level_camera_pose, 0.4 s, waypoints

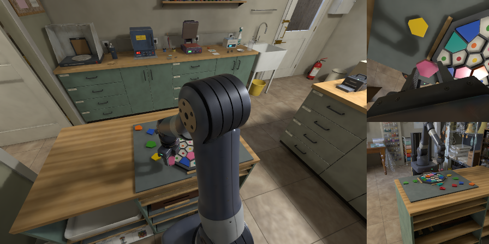R -65 603 402, -1 100 0, 50 0 87, 50. Base. Camera 1532, 0 66 75, 100 0 0
R484651351499600500550500587050 B500500500

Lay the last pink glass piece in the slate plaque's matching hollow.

R497651370500600500463500593047
